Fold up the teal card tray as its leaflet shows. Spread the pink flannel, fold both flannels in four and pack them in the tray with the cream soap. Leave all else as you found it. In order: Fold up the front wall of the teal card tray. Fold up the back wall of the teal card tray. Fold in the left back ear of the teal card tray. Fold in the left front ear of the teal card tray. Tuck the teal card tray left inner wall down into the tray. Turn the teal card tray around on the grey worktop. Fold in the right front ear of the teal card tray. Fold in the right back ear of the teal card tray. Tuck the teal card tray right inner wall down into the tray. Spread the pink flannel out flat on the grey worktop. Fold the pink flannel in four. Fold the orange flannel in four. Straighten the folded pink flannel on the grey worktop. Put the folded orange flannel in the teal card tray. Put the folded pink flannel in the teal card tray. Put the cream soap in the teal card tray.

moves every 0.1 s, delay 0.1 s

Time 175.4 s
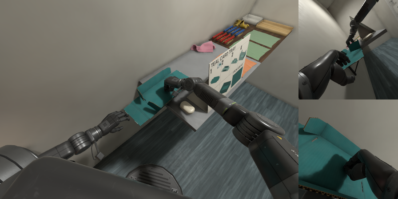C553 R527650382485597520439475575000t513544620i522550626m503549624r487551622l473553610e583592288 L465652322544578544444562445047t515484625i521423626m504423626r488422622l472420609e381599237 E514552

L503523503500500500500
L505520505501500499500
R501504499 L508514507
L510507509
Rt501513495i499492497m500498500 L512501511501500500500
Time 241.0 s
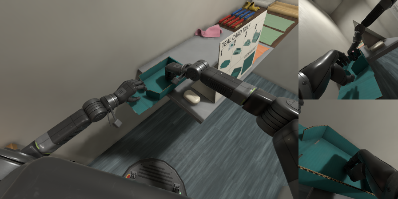C556 R524631376486597521443475578000t510544619i521549625m503552625r487551622l473553609e593580286 L486619338551572546446569451041t515481624i521425625m504425625r487425621l473423609e388607256 E514552

L472502480503500497500
L475505480504500495500t500502500i500498500m500498500r500498500l500499500
L478514481506500494500l500499500
L480522482507500493500t500502500l500499500
L484523485506500494500
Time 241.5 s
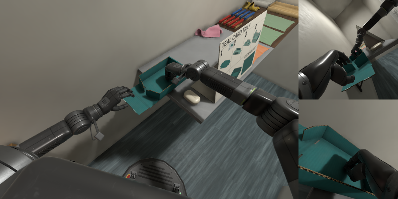C556 R524631376486597521443475578000t510544619i521549625m503552625r487551622l473553609e593580286 L472620328555566550451575456045t515483624i521423625m504423625r487422621l473421609e377595242 E514552

L489519489504500496500
L495511495502500498500
Rm501499500
hold
hold
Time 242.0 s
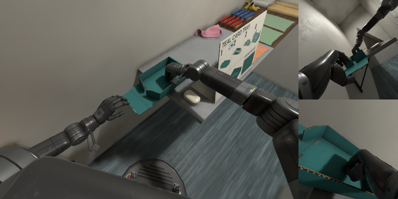C556 R525631376486597521443475578000t510544619i521549625m503552625r487551622l473553609e593580286 L467628323560559555456581461047t515484624i521423625m504422625r487422621l473420609e377594236 E514552

Rm500499500 L501499500
L500502499
L499508498501500499500
L498516497
L497522496502499498500
L497525496502500498500
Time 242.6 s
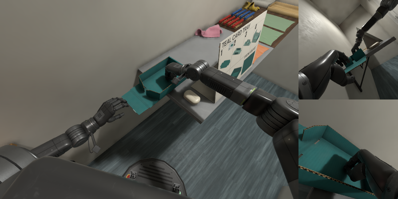C556 R525631376486597521443475578000t510544619i521549625m503552625r487551622l473553609e593580286 L466632323560558555457582462047t515484624i521423625m504422625r487422621l473420609e378595236 E514552

L498525497502500498500
L500524499501500498500
L502523501
L504520503501500499500
L505515504
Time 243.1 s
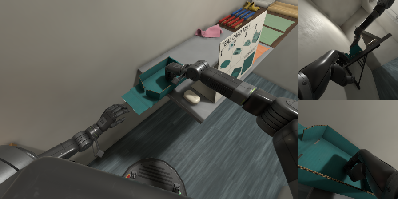C556 R525631376486597521443475578000t510544619i521549625m503552625r487551622l473553609e593580286 L466644322562554557460584464047t515484624i521423625m504422625r487422621l473420609e382600236 E514552

L508509507
L512503510
L512496510500500499500
L507489506501500499500
L502483502502500498500
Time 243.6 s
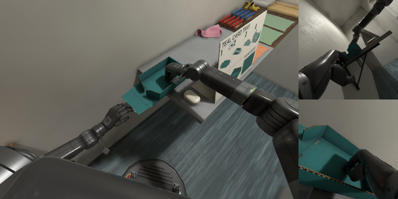C556 R524631376486597521443475578000t510544619i521549625m503552625r487551622l473553609e593580286 L470646325563552557461585465047t515484624i521423625m504423625r487422621l473420609e386606239 E514552

L501480501502500498500
L502479501503500497500m501499500
Rt499501500 L503479502503500497500
L505480503503500497500
L506481505503500497500
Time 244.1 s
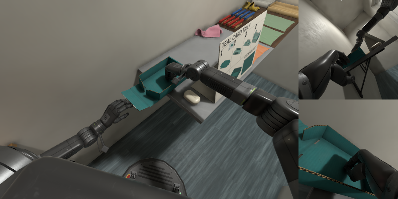C556 R525631376486597521443475578000t510545619i521549625m503552625r487551622l473553609e593580286 L471637326565547560465588468047t515484624i521423625m504423625r487422621l473420609e385604238 E514552

L507482506503500497500
L508482507503500497500
L510483508503500497500m499497501
L510484508503500497500
L511485509502500497500m499496501
